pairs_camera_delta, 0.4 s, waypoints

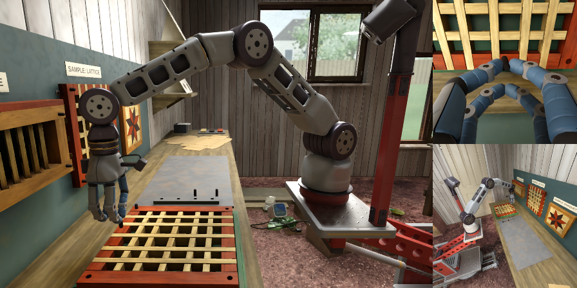R -243 164 572, 1 97 22, -1 22 -97, 4, tips 19 -8 147, 18 12 147, -18 6 145, -18 -6 145. Camera 1245, 0 -97 -23

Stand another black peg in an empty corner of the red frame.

position x=-14 y=+22 z=-92 rotation rx=-0.2 ry=+0.0 rz=+0.1 grip=-4 thumb thumb_x=+0 thumb_y=+10 thumb_z=-5 index index_x=+0 index_y=-15 index_z=-6 middle middle_x=+0 middle_y=-11 middle_z=-5 ring ring_x=+0 ring_y=+11 ring_z=-5
